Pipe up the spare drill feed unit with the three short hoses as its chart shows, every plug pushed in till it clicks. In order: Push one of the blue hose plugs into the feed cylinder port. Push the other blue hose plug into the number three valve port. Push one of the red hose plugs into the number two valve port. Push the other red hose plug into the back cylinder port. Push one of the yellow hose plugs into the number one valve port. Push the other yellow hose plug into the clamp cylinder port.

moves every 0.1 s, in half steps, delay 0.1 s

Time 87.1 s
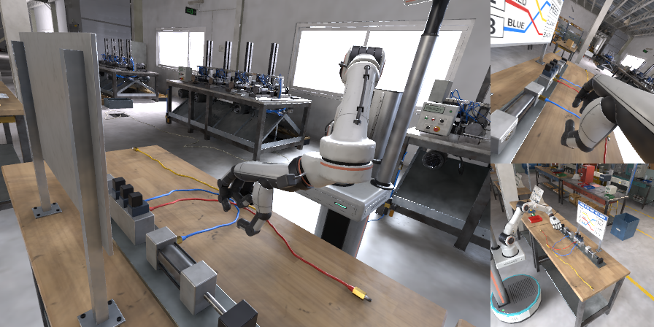C520 R503585378470595507438475574020t524538655i524595656m509562605r486557594l470556585e583493442

hold
hold
hold
R514498501498492499500
R526500499497482498500
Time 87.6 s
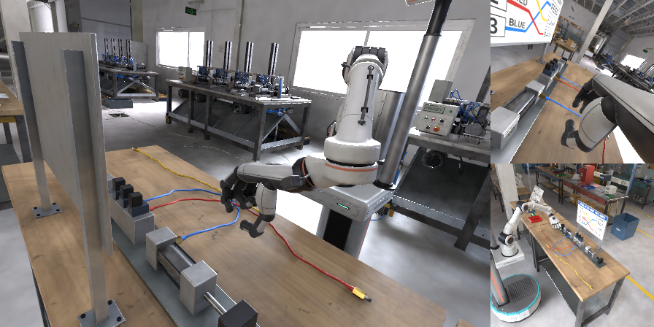C520 R503585378470595507437475574020t524538655i524595656m509562605r486557594l470556585e583493442

R542500496496474495500
R556502491496466492500
R563502489496458492500
R570502489494454491500
R571502488495452489500
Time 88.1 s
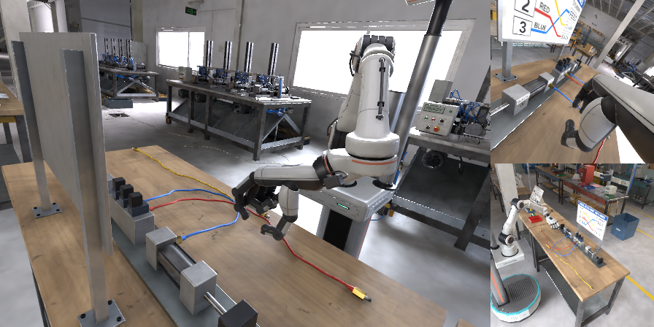C520 R515586375474597496419480555020t524538655i524595656m509562605r486557594l470556585e591483451

R571502488497452488500
R569502486498454489500
R569502486498452489500
R568502485499452487500
R568502485499452487500
